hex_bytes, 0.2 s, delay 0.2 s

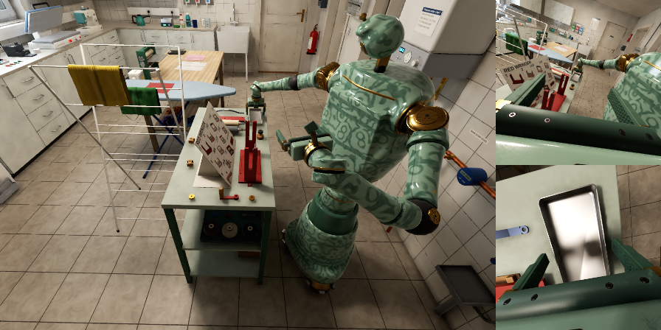R 71 800 1562, 0 98 21, 100 0 1, 110. L 161 378 625, -19 7 98, 98 -9 20, 110. Base. Camera 834, 1 64 77, 100 -2 0

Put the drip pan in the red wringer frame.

80680380C800800800000800800800800800800000800800800
